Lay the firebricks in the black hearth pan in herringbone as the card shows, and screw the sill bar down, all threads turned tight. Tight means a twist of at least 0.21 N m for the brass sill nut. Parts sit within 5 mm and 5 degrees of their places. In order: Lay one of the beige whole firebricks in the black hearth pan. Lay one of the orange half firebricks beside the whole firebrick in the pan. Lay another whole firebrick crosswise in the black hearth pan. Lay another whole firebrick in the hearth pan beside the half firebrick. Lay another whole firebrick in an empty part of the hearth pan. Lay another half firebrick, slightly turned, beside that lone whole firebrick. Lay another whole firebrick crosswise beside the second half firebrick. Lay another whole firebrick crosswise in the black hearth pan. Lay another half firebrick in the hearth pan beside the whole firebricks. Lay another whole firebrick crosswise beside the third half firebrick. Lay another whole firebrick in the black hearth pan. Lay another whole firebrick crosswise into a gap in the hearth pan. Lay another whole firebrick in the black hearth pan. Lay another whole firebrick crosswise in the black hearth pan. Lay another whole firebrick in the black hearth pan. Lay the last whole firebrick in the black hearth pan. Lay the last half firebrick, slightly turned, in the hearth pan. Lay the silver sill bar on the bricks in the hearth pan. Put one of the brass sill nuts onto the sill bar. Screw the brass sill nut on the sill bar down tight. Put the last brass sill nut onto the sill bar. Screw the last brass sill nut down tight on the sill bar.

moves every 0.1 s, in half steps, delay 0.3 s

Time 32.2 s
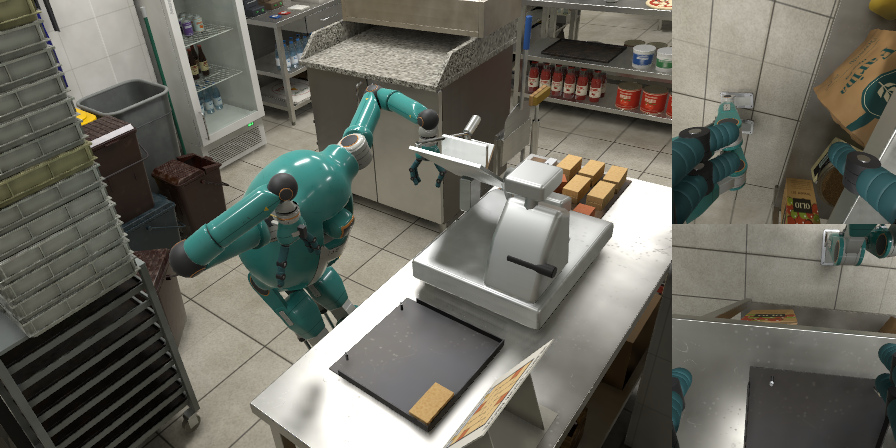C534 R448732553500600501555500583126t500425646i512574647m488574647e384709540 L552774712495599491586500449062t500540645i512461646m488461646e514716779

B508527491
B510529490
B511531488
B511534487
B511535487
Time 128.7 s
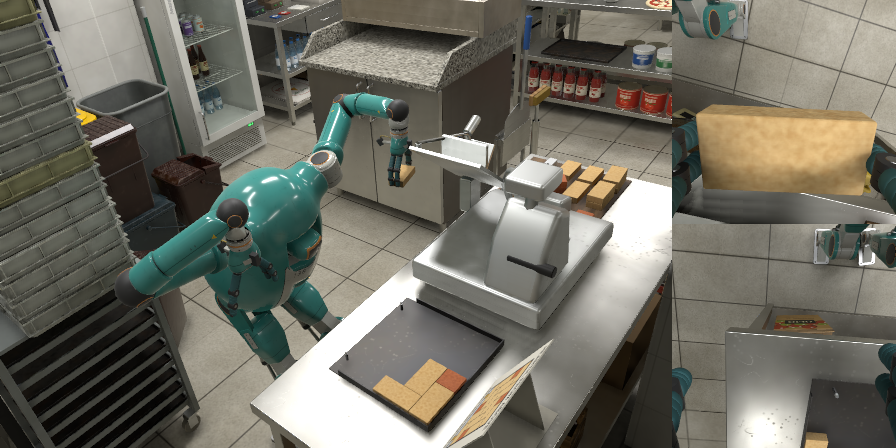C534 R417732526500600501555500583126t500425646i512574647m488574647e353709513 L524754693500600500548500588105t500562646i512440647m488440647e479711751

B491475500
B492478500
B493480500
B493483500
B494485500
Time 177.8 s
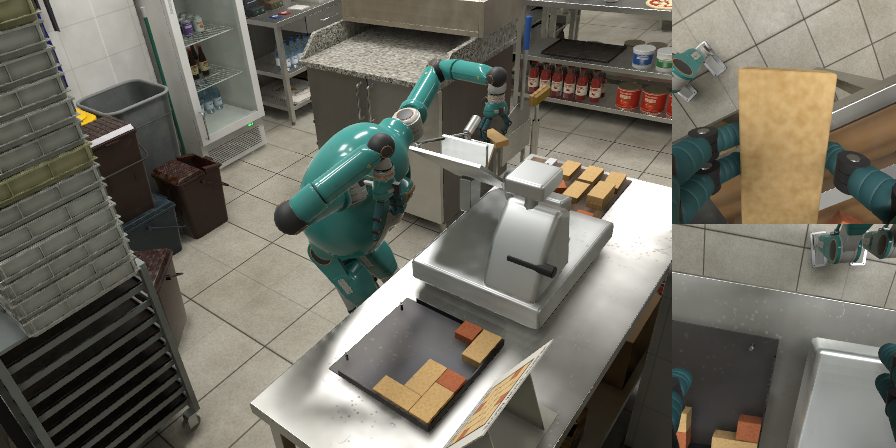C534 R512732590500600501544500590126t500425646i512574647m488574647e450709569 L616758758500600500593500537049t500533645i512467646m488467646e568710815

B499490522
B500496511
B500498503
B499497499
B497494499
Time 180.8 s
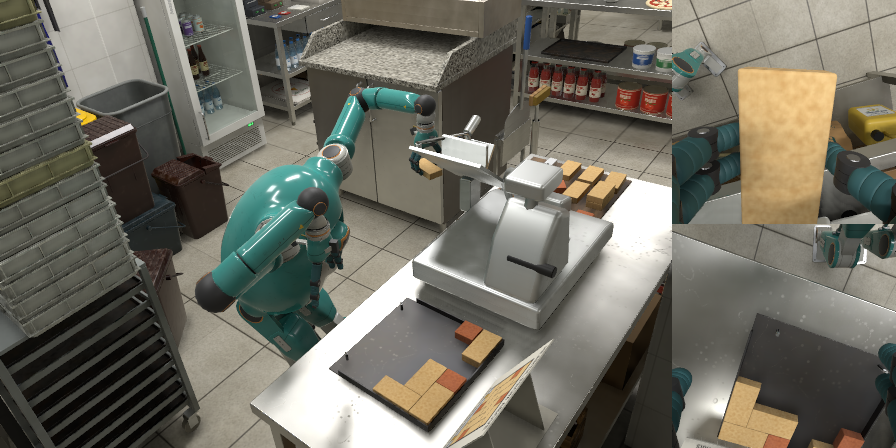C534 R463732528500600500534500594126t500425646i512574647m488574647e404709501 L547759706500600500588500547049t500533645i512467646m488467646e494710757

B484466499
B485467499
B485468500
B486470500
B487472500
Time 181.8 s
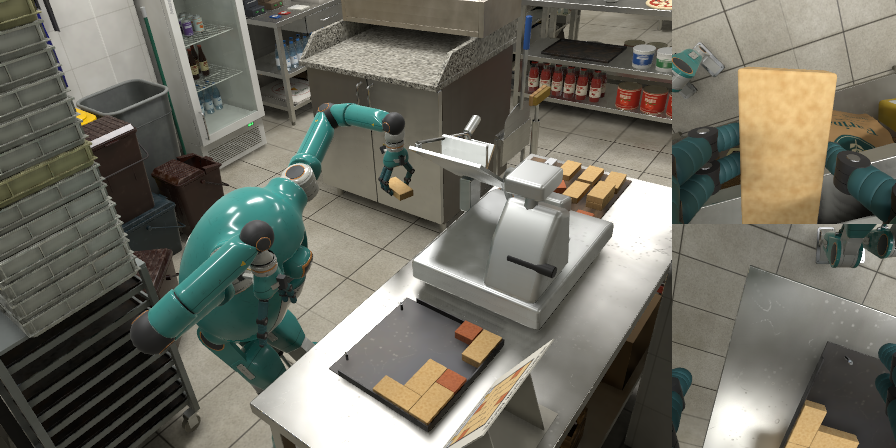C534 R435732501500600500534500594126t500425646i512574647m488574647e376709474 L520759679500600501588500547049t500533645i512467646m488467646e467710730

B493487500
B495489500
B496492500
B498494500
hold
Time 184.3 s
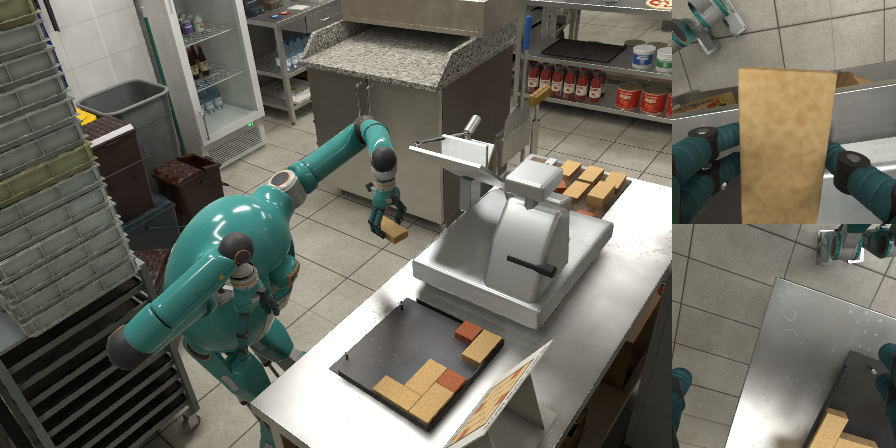C534 R427732493500600500534500594126t500425646i512574647m488574647e368709466 L511754606500600501580499561049t500533645i512467646m488467646e503705680

L539542388498492500500e522520393
L545546392498490498500
L550550397498490498500
L554554401500492500500
L556558407500492500500
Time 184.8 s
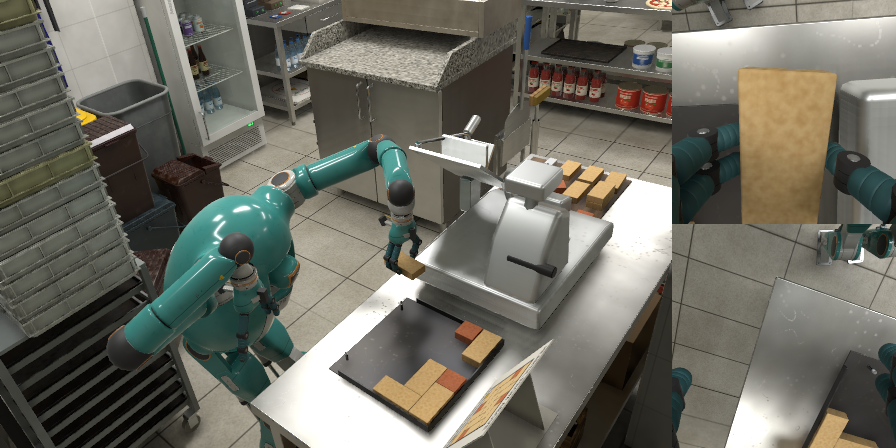C534 R427732493500600500534500594126t500425646i512574647m488574647e368709466 L520764574499600500574500568049t500533645i512467646m488467646e511709648

L553558417498492498500
L542546438
L530530462498496498500
L519514483
hold
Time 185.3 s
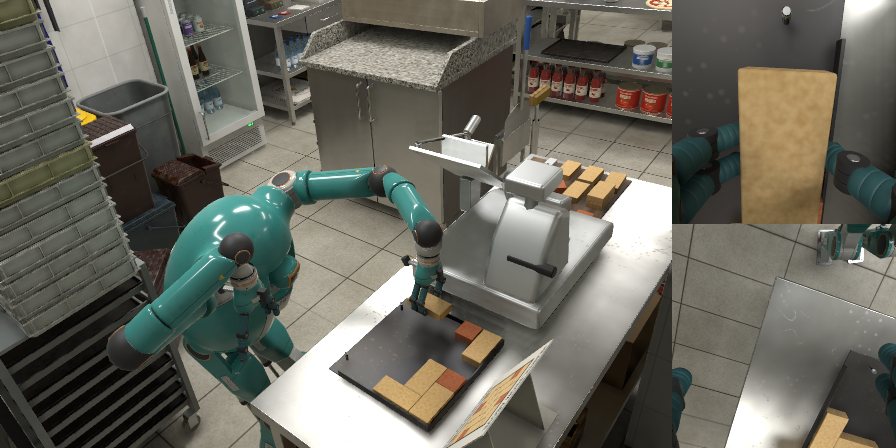C534 R428732493500600500534500594126t500425646i512574647m488574647e368709466 L533779550499600501569500573049t500533645i512467646m488467646e508720621

hold
hold
hold
hold
L500514500
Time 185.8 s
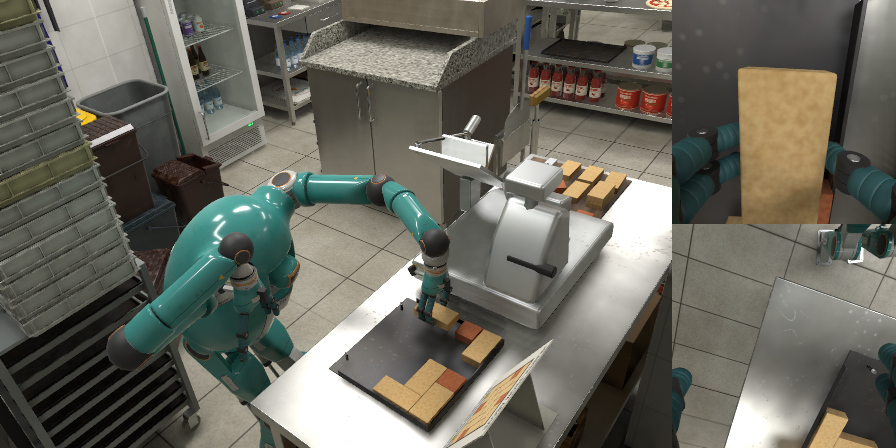C534 R427732493500600500534500594126t500425646i512574647m488574647e368709466 L536781548500600500568500574049t500533645i512467646m488467646e507721617

L502528500500502500500
L502538500
L502536498
L502530496
L504520494t500479494i500517496m500516496
L502510496t500493499i500506499m500506499
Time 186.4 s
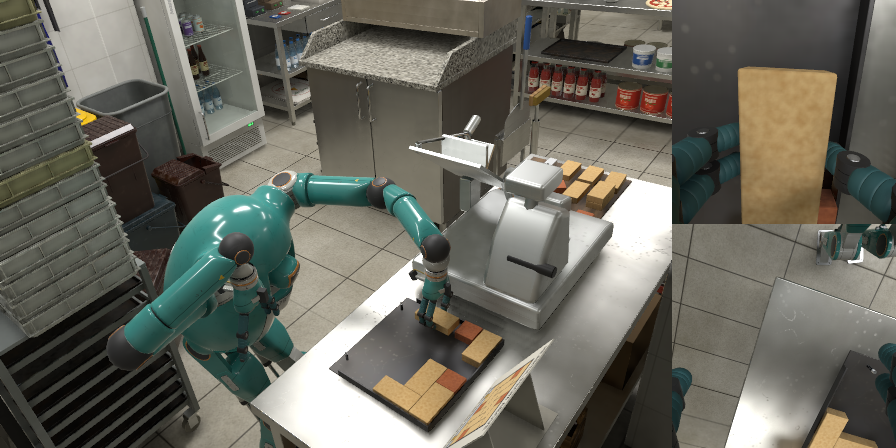C534 R427732493500600500534500594126t500425646i512574647m488574647e368709466 L536788548500600500568500573049t500533645i512467646m488467646e508726617

Lt500501500i500499500m500499500
Lt500502500i500498500m500498500
Lt500503500i500497500m500497500
hold
L500500500502500498500
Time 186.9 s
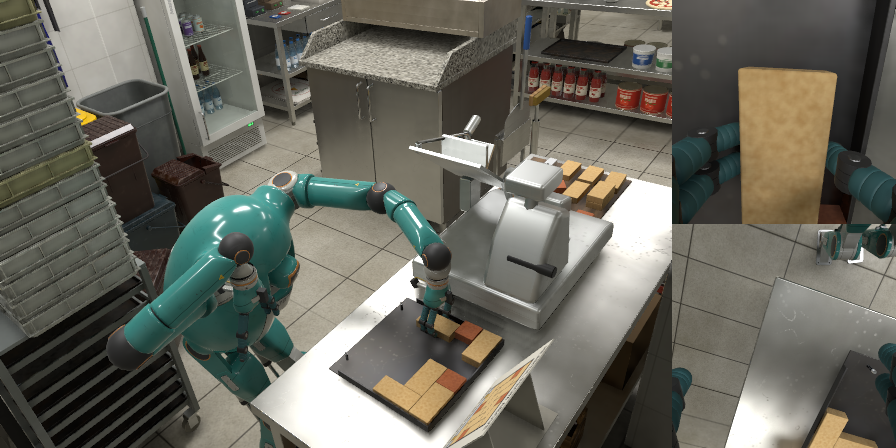C534 R427732493500600500534500594126t500425646i512574647m488574647e368709466 L537792547500600500568500573054t500535645i512465646m488465646e507727616

L500496498508500492500t500501500
L498490496515500485500t500501500
L494486496519500481500
L494486498521500479500
L502488502519500483500
L510492509513500489500
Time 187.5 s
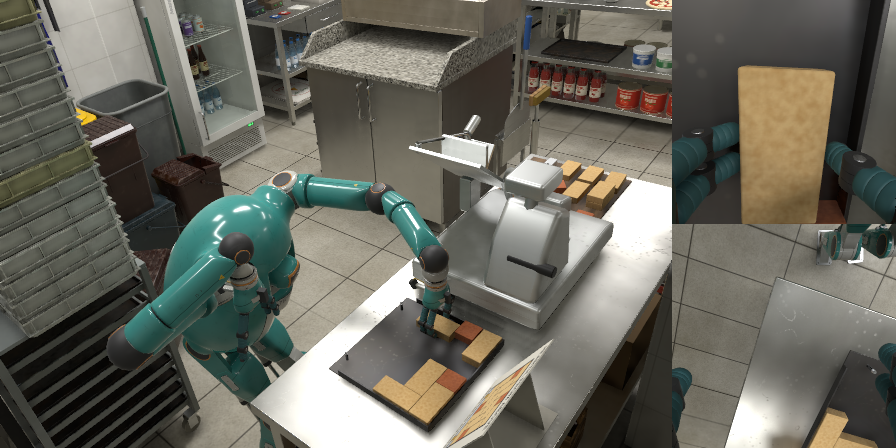C534 R427732493500600500534500594126t500425646i512574647m488574647e368709466 L537790547508599508568489572057t500537645i512463646m488463646e505725611

L515496515
L519500519i500501500
L519500519
L513500515
L506500508
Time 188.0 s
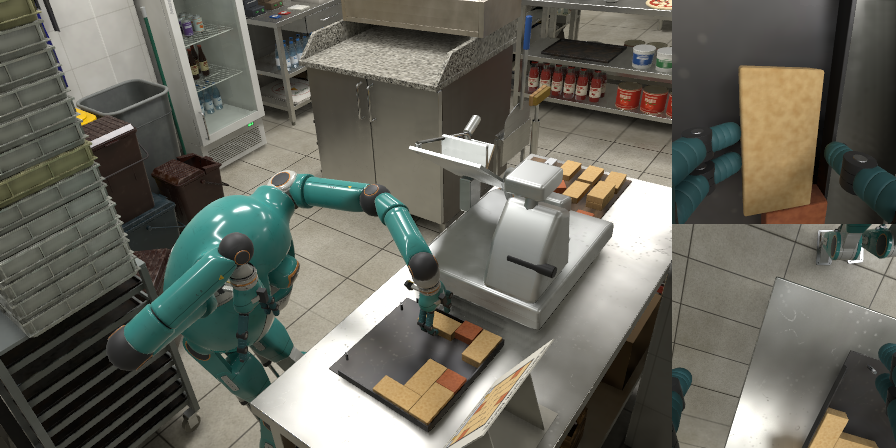C534 R427732493500600500534500594126t500425646i512574647m488574647e368709466 L539788549519596519566473570058t500537645i512462646m488462646e503723609

hold
L502500502i500502500m500502500
hold
L500498500t500501500
L496482500i500503500
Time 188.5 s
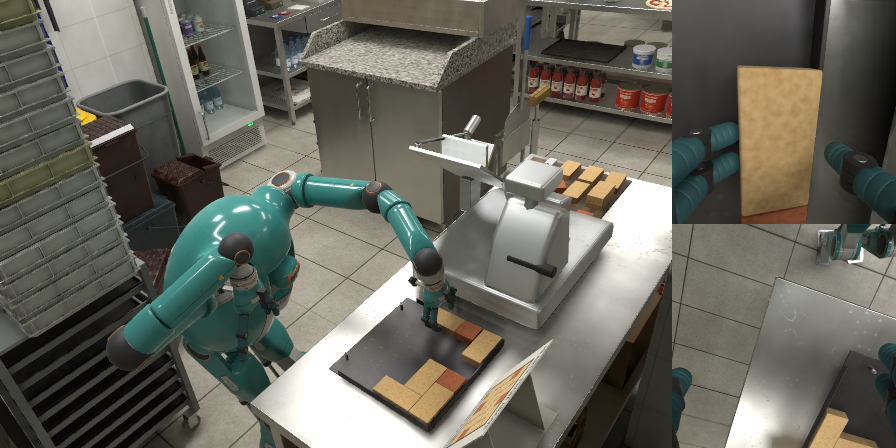C534 R427732493500600500534500594126t500425646i512574647m488574647e368709466 L541788552518596519566474570059t500537645i512461647m488461646e504723610

L486462501500498500500
L461442516498494502500m500503500
L436436534496492506500t500505500i500496500m500496500
L428436558494490506500t500513500i500487500m500487500
L427442576494490508500t500521500i500478500m500478500
L432452592494490508500t500524500i500473500m500474500
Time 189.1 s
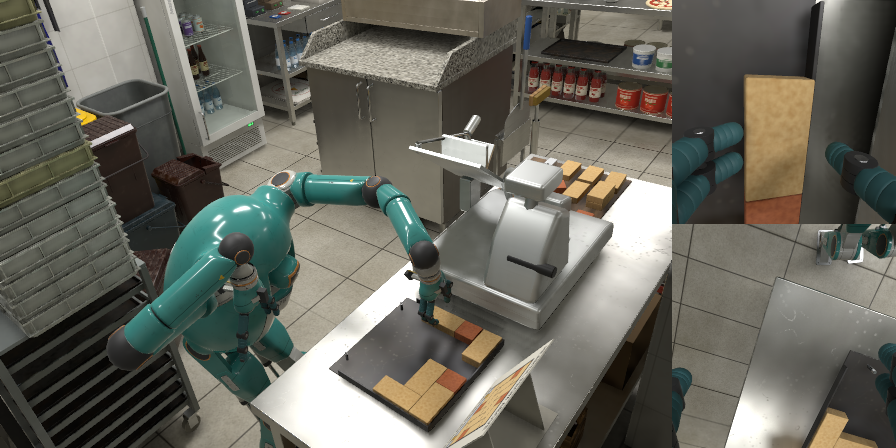C534 R427732493500600501534500594126t500425646i512574647m488574647e368709466 L535779554517597518564475572057t500538645i512464647m488464646e506715618

L442460605494490508500t500517501i500479500m500480500
L451468611494490508500t500511500e501472622
L457476616496490506500t500506500
L463482620496490506500
L467486622496492506500
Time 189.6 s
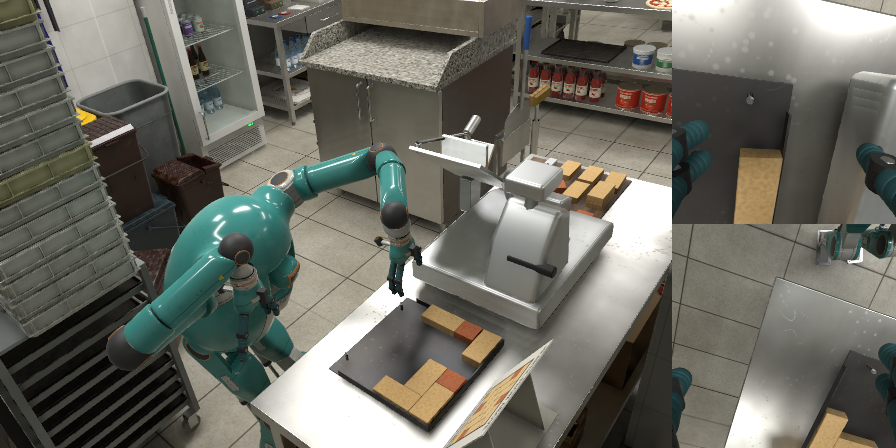C534 R427732493500600501534500594126t500425646i512574647m488574647e368709466 L517765578511599513558483579113t500565646i512435647m488435647e510704649

L473490623496492506500
L476494625496492506500
L478496625498494506500
L480500625498494504500
L484502625496494504500
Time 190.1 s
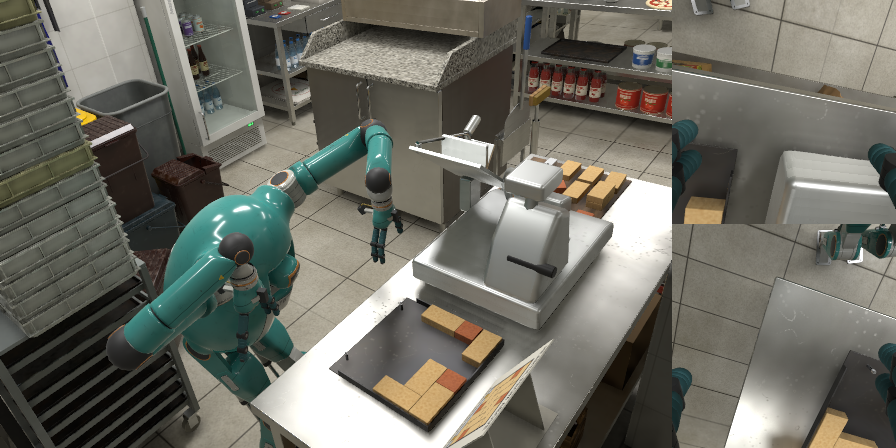C534 R427732493500600501534500594126t500425646i512574647m488574647e368709466 L508761611506599508552490585120t500569646i512432647m488433647e500704685

L486502627496494504500
L488504626498494504500
L490506626498494504500
L490506626498494502500e378522561
L493506624498494502500e385524547
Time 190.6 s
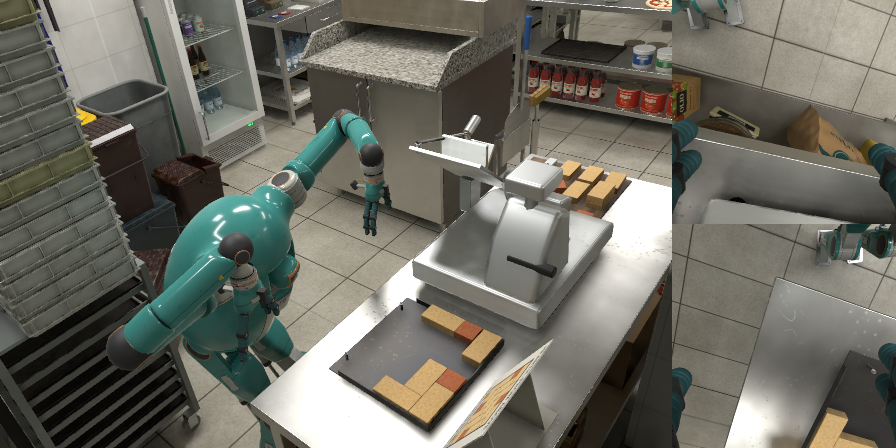C534 R427732493500600501534500594126t500425646i512574647m488574647e368709466 L503761645503600504548495588120t500569646i512432647m488433647e473708716

L495508620498496502500e396522532
L495510614498496502500e409518521
L497508588
L497504558500498500500
L498502528
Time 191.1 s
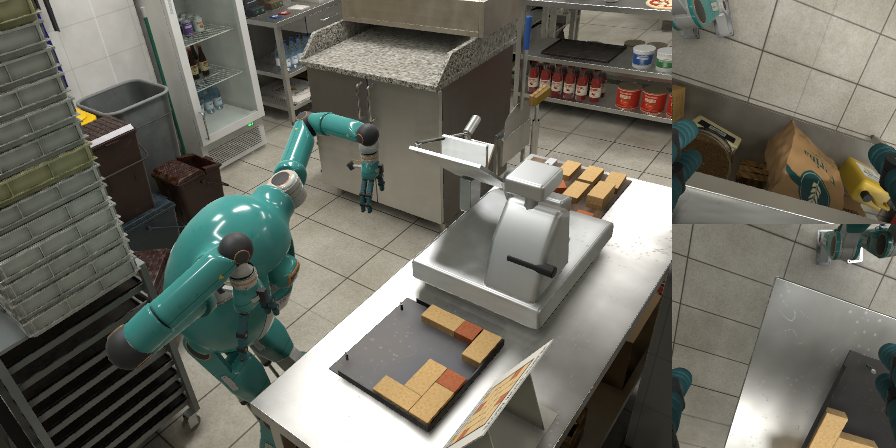C534 R427732493500600501534500594126t500425646i512574647m488574647e368709466 L501763679501600500543499590120t500569646i512432647m488433647e442714727

hold
L502500500
hold
hold
hold
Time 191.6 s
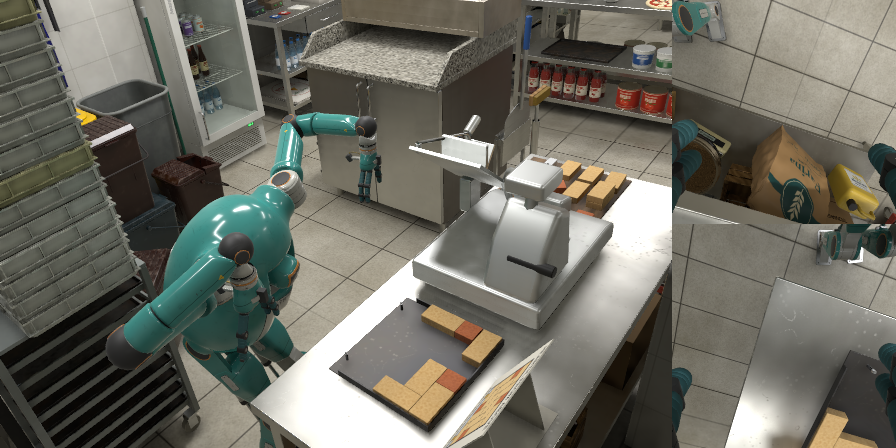C534 R427732493500600500534500594126t500425646i512574647m488574647e368709466 L500763690500600500542500591120t500569646i512432647m488433647e436715728

hold
B500502499
B501505498
B502507497
B502508496
B502510495
B503513495
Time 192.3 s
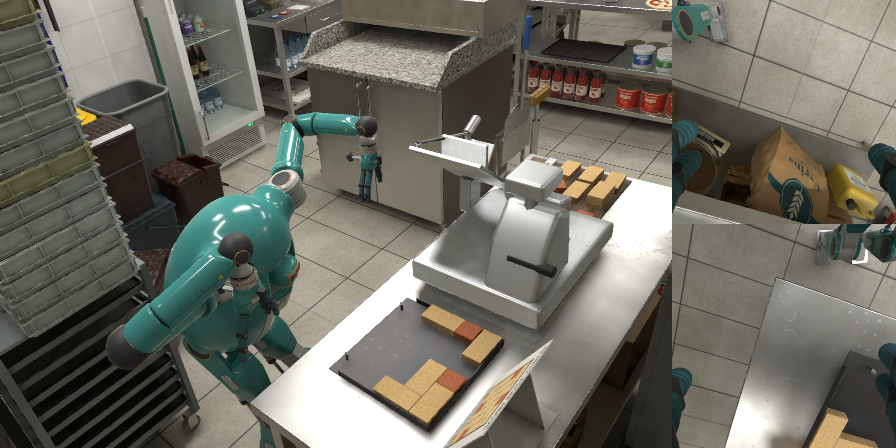C534 R427732494500600500535500594126t500425646i512574647m488574647e368709467 L501763691501600500542500591120t500569646i512432647m488433647e438715729

B503515494
B504517492
B504519491
B504521491
B505523491
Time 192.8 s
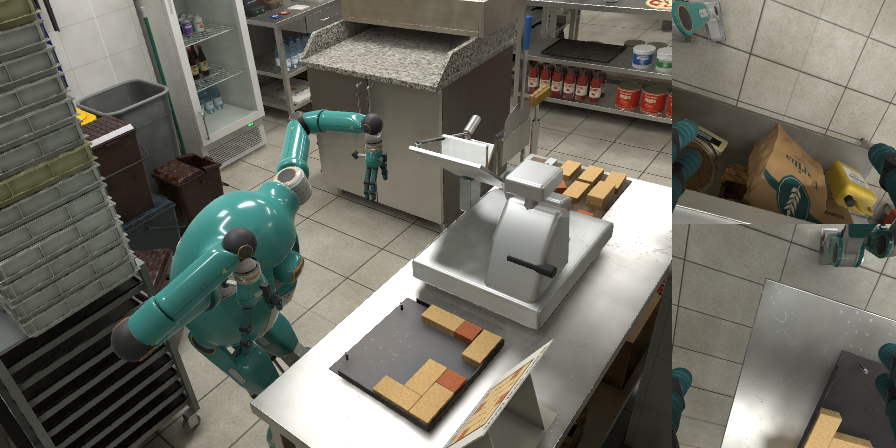C534 R429732499500600500537500593126t500425646i512574647m488574647e369709474 L507763694500600500544500590120t500569646i512432647m488433647e445715735

B506524489
B506526488
B506528488
B506529488
B507530487
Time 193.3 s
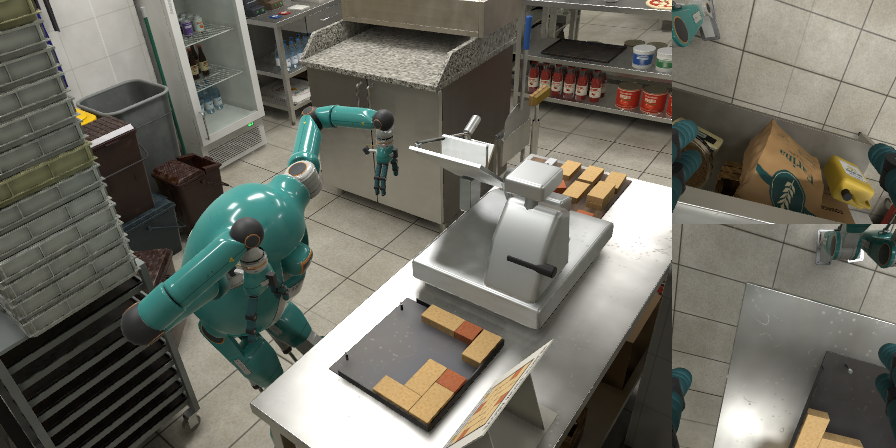C534 R432732509500600500540500592126t500425646i512574647m488574647e371709487 L518763701500600500548500588120t500569646i512432647m488433647e458715744

B508532485
B508533485
B508534485
B508535485
B508536484
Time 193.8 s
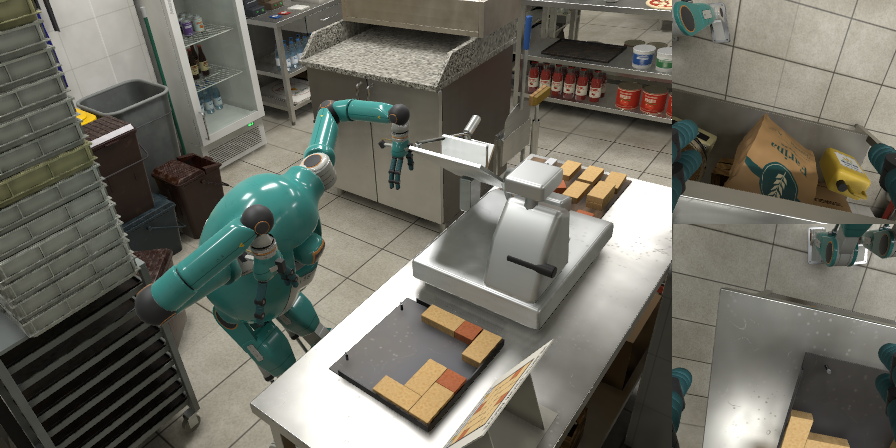C534 R437732521500600501545500589126t500425646i512574647m488574647e375709503 L532763708500600500552500585120t500569646i512432647m488433647e475715755

B508537483
B508538483
B509539483
B509539483
B509539483
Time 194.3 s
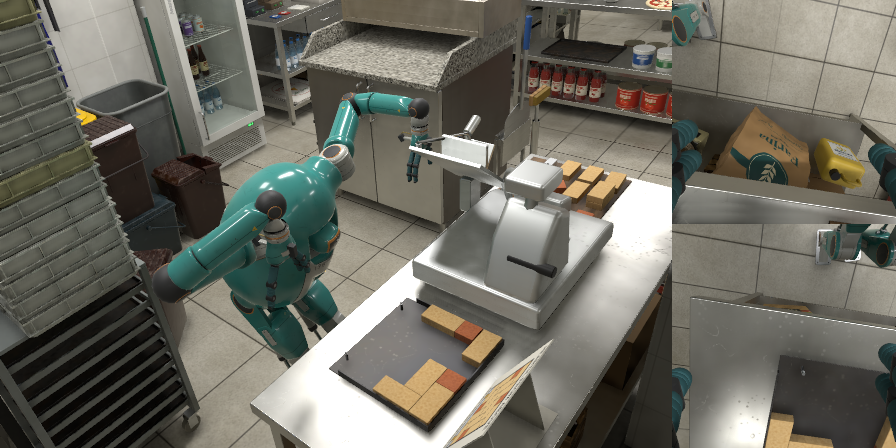C534 R443732536500600501550500586126t500425646i512574647m488574647e381709521 L550763717500600500557500582120t500569646i512432647m488433647e496715767

B509539482
B509540482
B509540483
B509540483
B509539482
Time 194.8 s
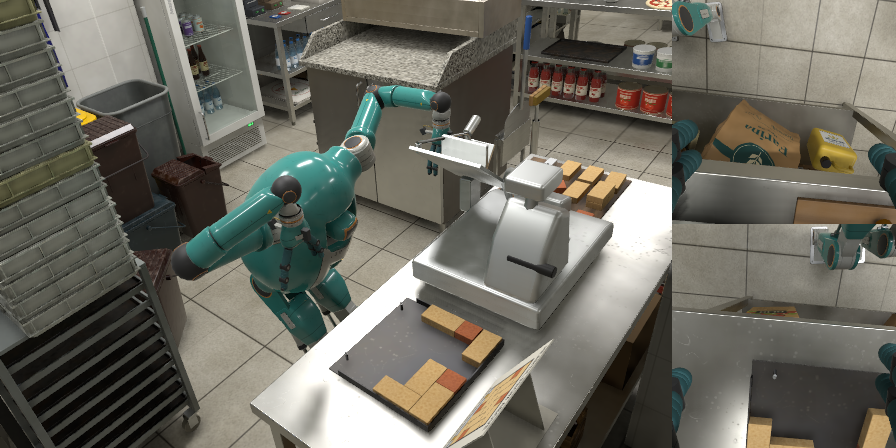C534 R451732551500600501556500583126t500425646i512574647m488574647e388709541 L570763725500600500563500578120t500569646i512432647m488433647e519715778

B509539482
B509538483
B509538484
B508537484
B508536484
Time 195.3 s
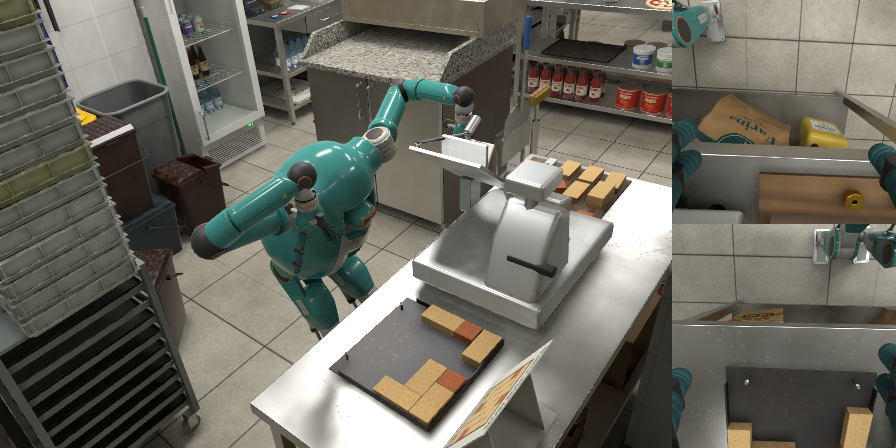C534 R460732566500600501562500579126t500425646i512574647m488574647e396709560 L590763731500600500568500573120t500569646i512432647m488433647e543715788

B508535484
B508535485
B508534485
B507532486
B507530486
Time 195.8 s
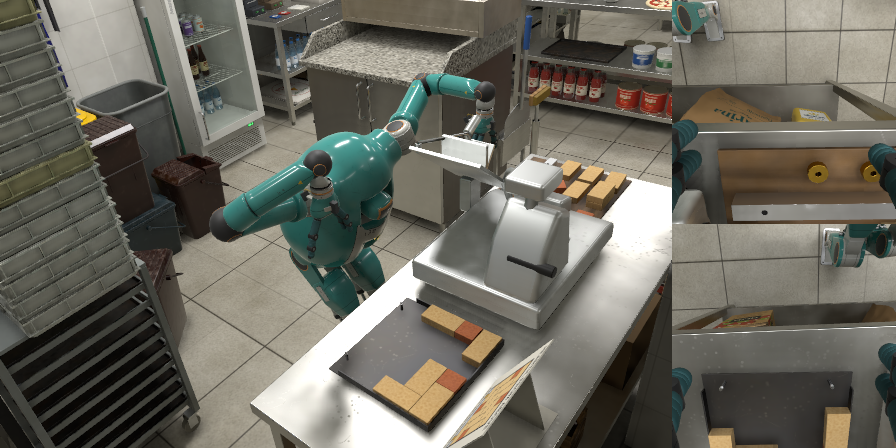C534 R469732580500600501566500575126t500425646i512574647m488574647e405709577 L609763736500600500572500569120t500569646i512432647m488433647e566715795

B507529487
B506528488
B506526489
B505524489
B505523490
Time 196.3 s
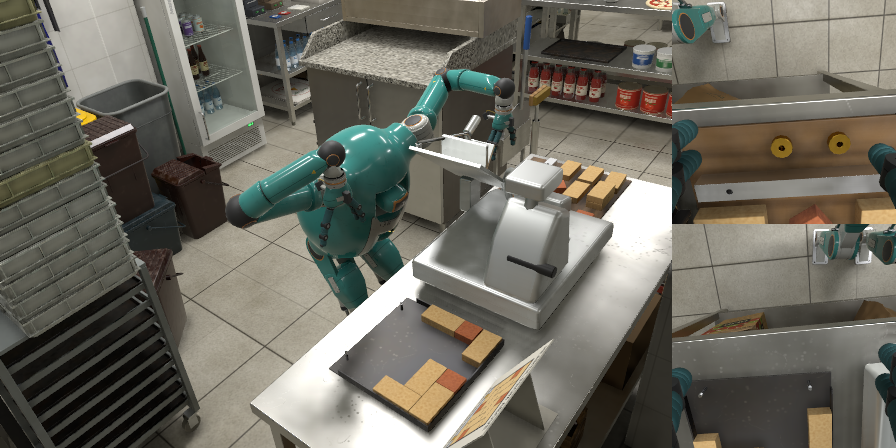C534 R478732590500600501570500571126t500425646i512574647m488574647e413709591 L626763739500600500576500565120t500569646i512432647m488433647e585715801

B505521491
B504519492
B503517492
B503515493
B503513494
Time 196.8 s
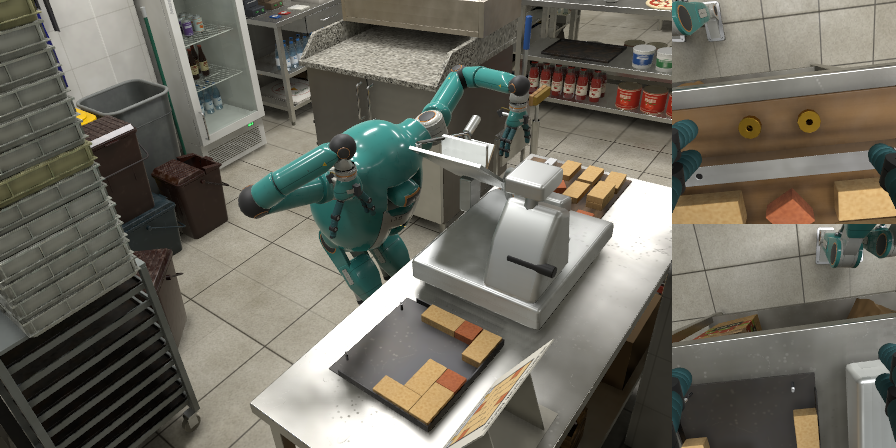C534 R485732598500600500573500568126t500425646i512574647m488574647e420709601 L639763741500600500578500562120t500569646i512432647m488433647e599715804

B503510495
B502508496
B501507497
B501505498
hold
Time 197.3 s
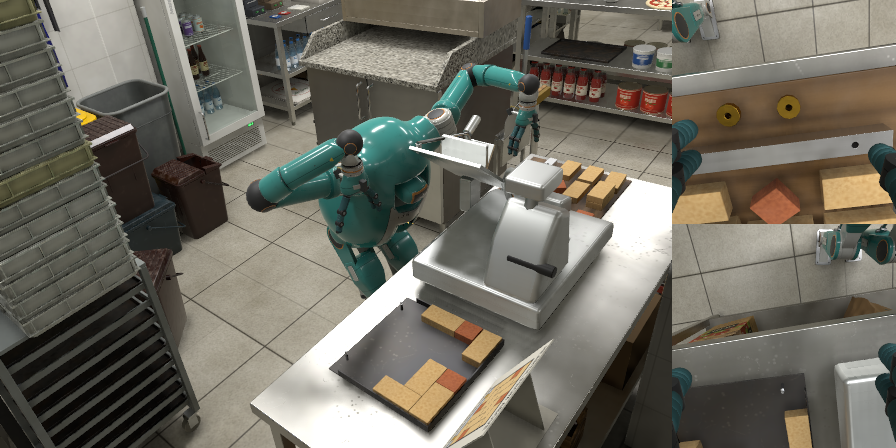C534 R489732602500600500575500567126t500425646i512574647m488574647e423709606 L646764742500600500580500560120t500569646i512432647m488433647e607715805

hold
hold
hold
hold
hold
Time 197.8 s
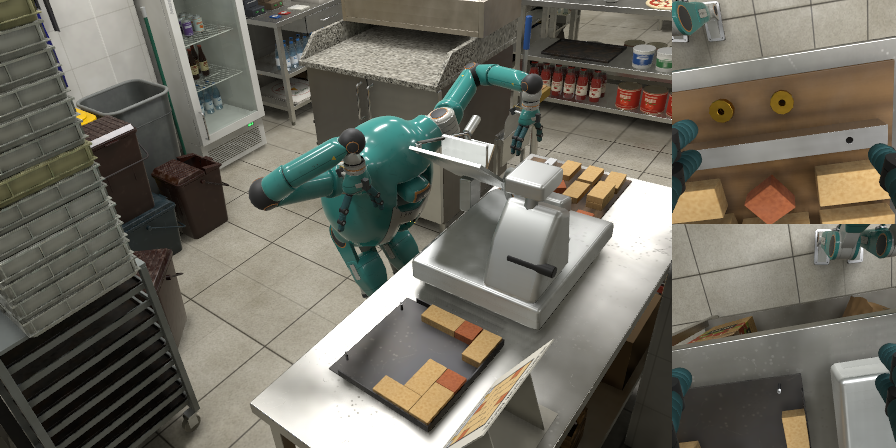C534 R489732603500600501575500566126t500425646i512574647m488574647e424709607 L647763742500600500580500560120t500569646i512432647m488433647e609715805

hold
L502500498
L515502487
L530504472500498500500
L549506449500494500500
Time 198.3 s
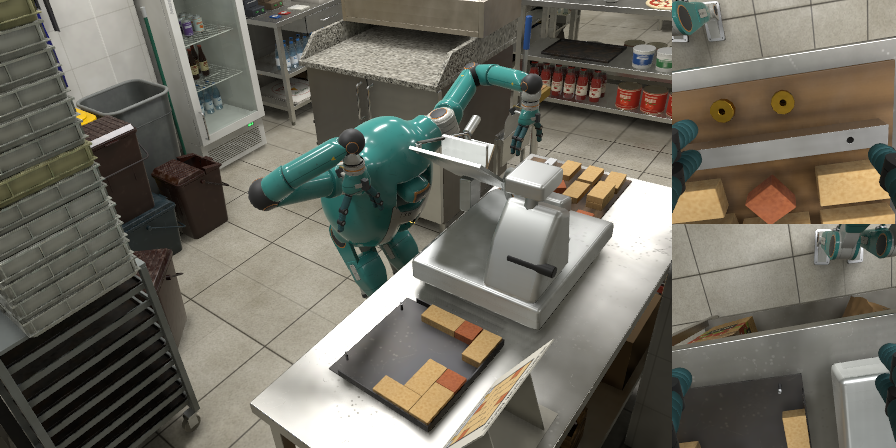C534 R489732603500600501575500566126t500425646i512574647m488574647e424709607 L647763742500600500580500560120t500569646i512432647m488433647e609715805

L566506430500492500500
L573508418500492500500
L575508412500492500500
L576508408500492500500
L574508408500492498500
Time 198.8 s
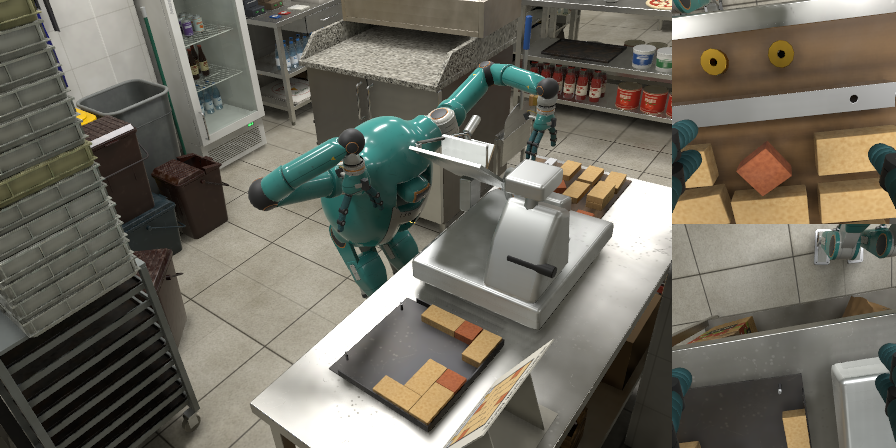C534 R489732603500600501575500566126t500425646i512574647m488574647e424709607 L662765726500600500577500564120t500569646i512432647m488433647e625711791

L574508408500490498500
L574508408500490498500e546502397
L569506412498492498500e536498396
L565502418498492498500
L550504437
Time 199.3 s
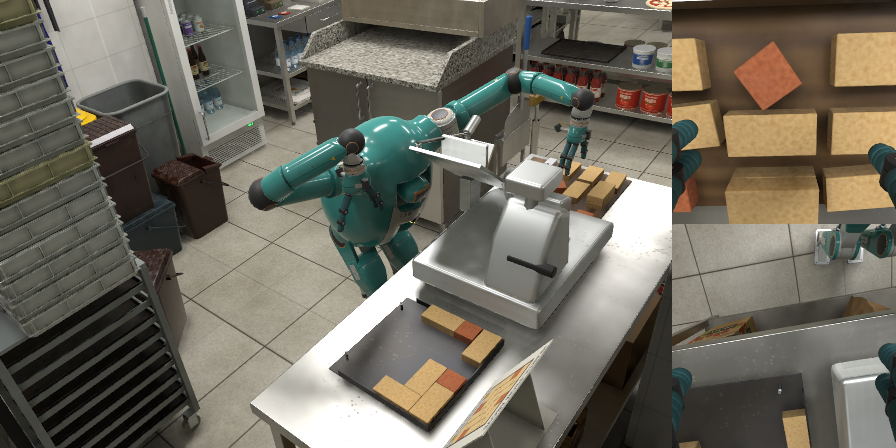C534 R489732603500600500575500566126t500425646i512574647m488574647e424709607 L682768701499600501571500570120t500569646i512432647m488433647e642711764

L533502458500496498500
L517500481
hold
hold
hold
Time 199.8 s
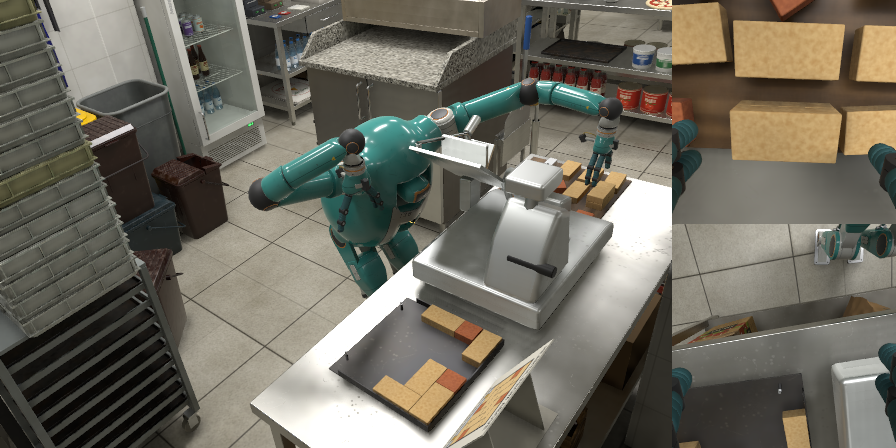C534 R489732603500600501575500566126t500425646i512574647m488574647e424709607 L694769686499600501568500574120t500569646i512432647m488433647e647712744

L504516498
L508534494
L512550493500498500500
L513556491
L506550494
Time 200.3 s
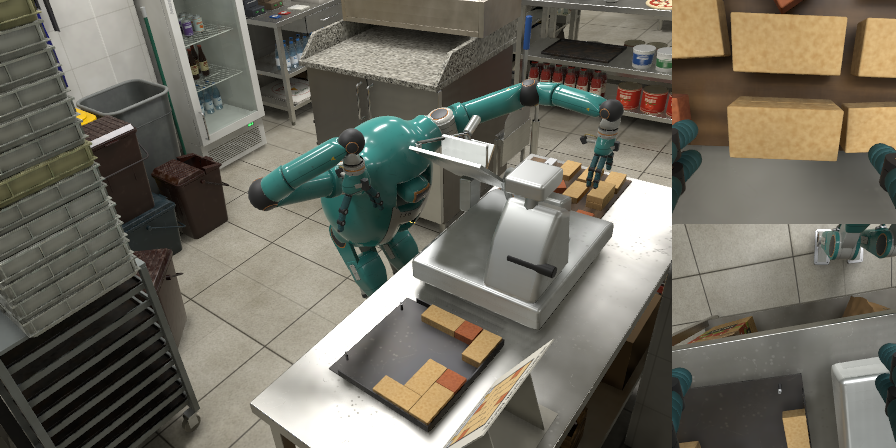C534 R489732603500600501575500566126t500425646i512574647m488574647e424709607 L695772686500600500568500574120t500569646i512432647m488433647e647714743

L502538498
L500522500498500498500
L500510500t500494500i500503500m500504500
L500504500i500504500
Li500508500m500508500
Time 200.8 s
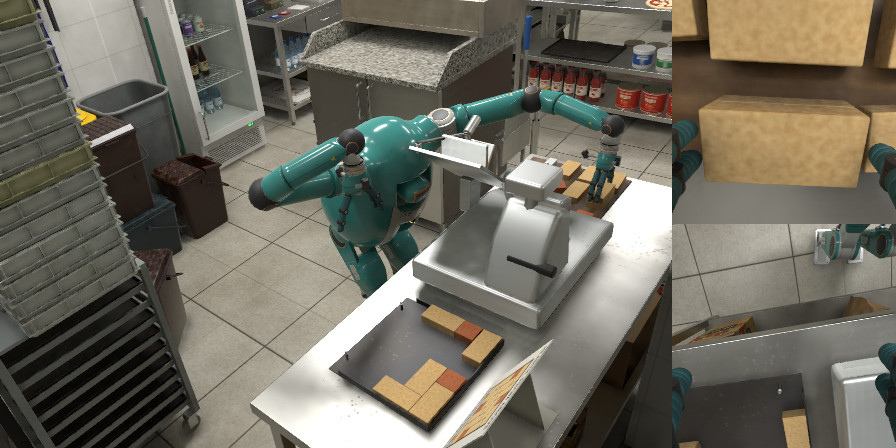C534 R489732603500600501575500566126t500425646i512574647m488574647e424709607 L697784685500600500567500574120t500569646i512432647m488433647e648718742

L500502500t500497500i500504500m500504500
Li500504500m500499500
Lt500496502m500503501
Lt500485503i500511502m500513502
Lt500473502i500520502m500522502
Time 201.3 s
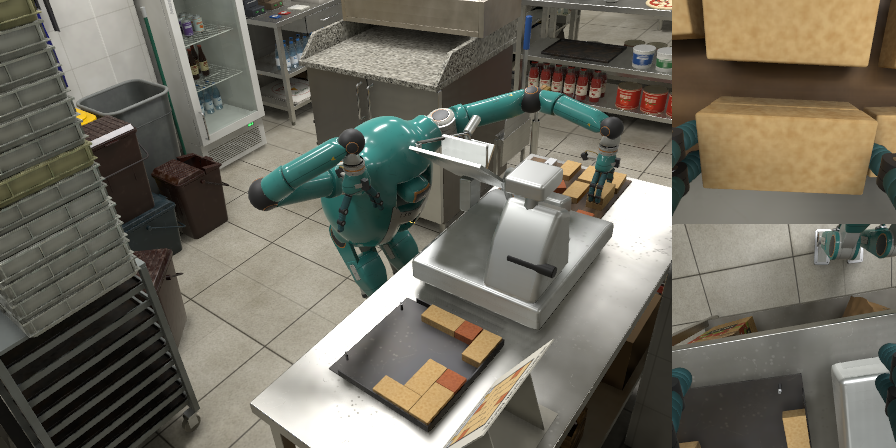C534 R489732603500600501575500566126t500425646i512574647m488574647e424709607 L697785685500600500567500574109t500564645i512438647m488437647e648719742

L500498500t500471501i500523502m500523501
L498482502t500470500i500524501m500525501
L492464504500504500500t500470500
L465450514500514500500
L436448526500526500500
L416450535500536500500
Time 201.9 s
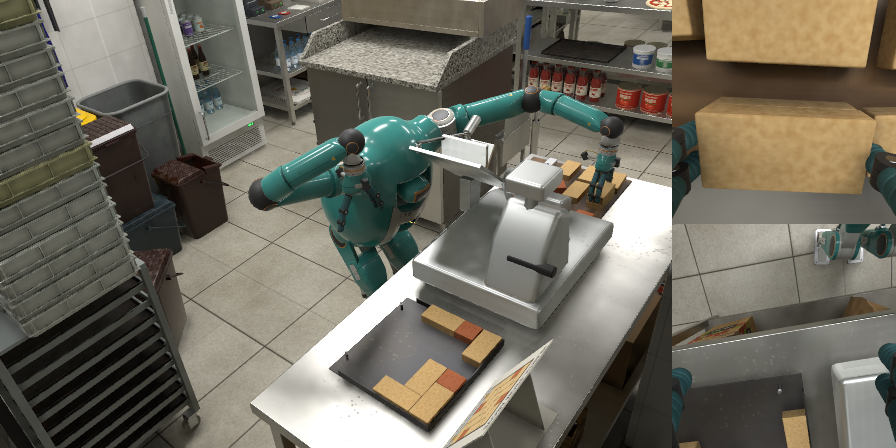C534 R490732603500600501575500566126t500425646i512574647m488574647e424709607 L696782685500600500567500574105t500561646i512439647m488439647e648717743

L403454540500542500500
L397454540500544502500
L396456538500544502500
L396456538500542502500
L396458538502542502500
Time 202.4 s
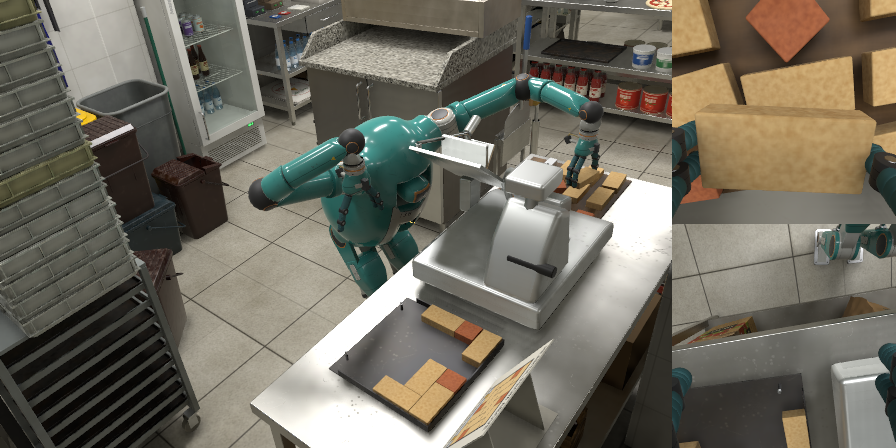C534 R489732603500600501575500566126t500425646i512574647m488574647e424709607 L676769693501600500586499550105t500561646i512439647m488439647e642711763

L398460534502540502500
L406462530500538502500
L428470524500528502500
L451480517502518502500
L476490507500510502500
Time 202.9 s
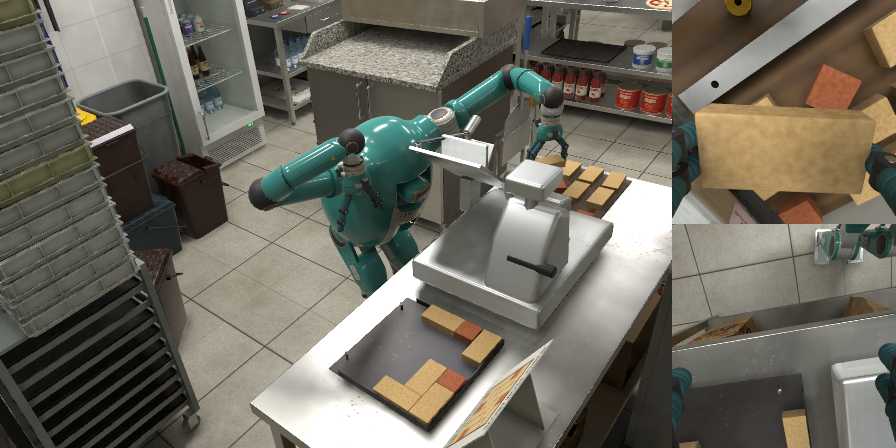C534 R489732603500600501575500566126t500425646i512574647m488574647e424709607 L648758703501600500599499514105t500561646i512439647m488439647e635708778

L494496502
hold
hold
L500498500502500500500 B499498503
B498494512
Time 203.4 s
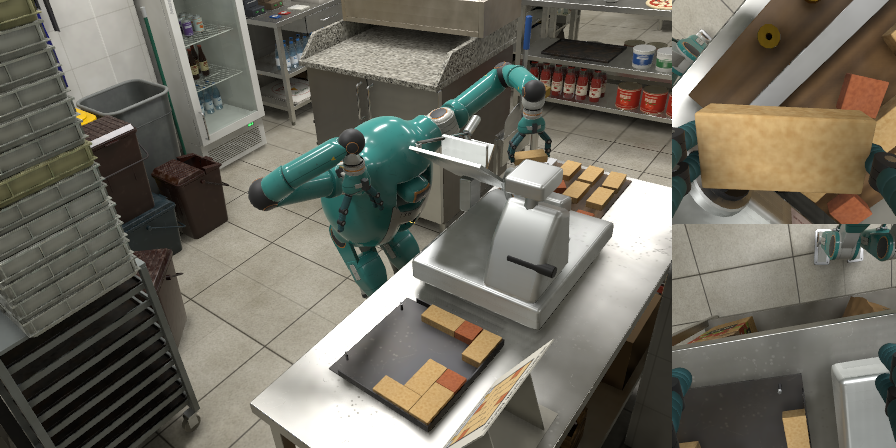C534 R489732603500600501575500566126t500425646i512574647m488574647e424709607 L639755706500600499600500501105t500561646i512439647m488439647e633708780

L498498500 B496488526
B494482539
B493476550
B492471560
B491468567
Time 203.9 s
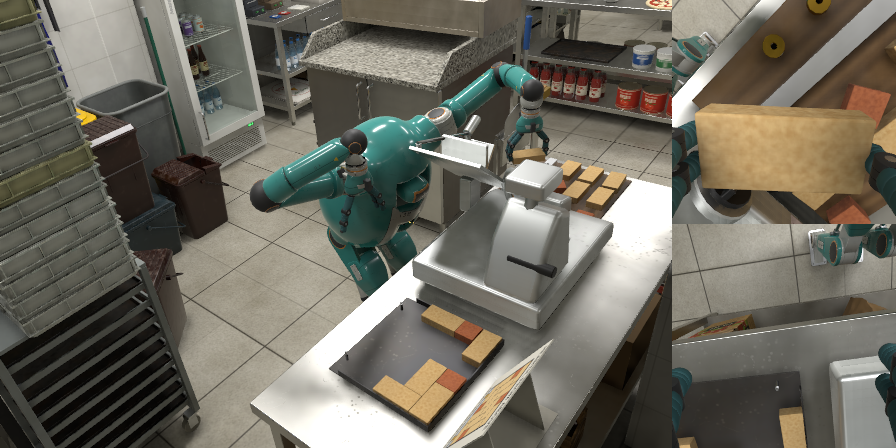C534 R492732601500600500571500570126t500425646i512574647m488574647e427709599 L636755712500600500600500507105t500561646i512439647m488439647e624708786

B490466571
B490465573
B491466573
L500498498 B491467570
B491470563
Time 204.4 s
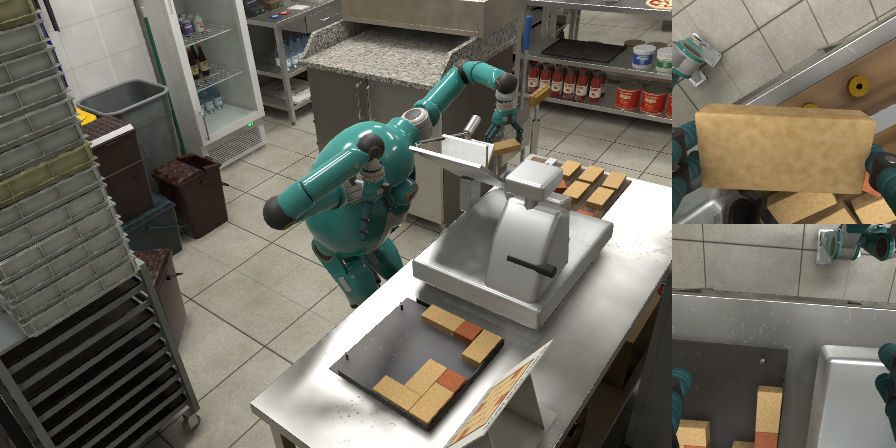C534 R505732591500600500552500586126t500425646i512574647m488574647e443709572 L617755733500600500595500531105t500561646i512439647m488439647e585708803

B492474555
B494479545
B496484534
B497490521
hold
